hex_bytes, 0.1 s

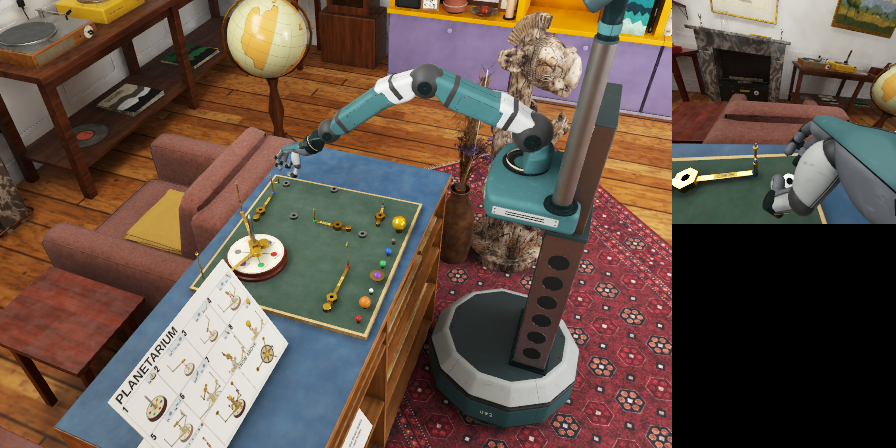R -226 1159 1586, -39 85 -35, -65 1 76, 20, tips 16 22 106, 17 70 107, 6 44 74. Base. Camera 1241, -3 66 75, 100 4 0

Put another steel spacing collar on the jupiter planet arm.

7B28388377F4806812C88800800800800800800800800800800800800
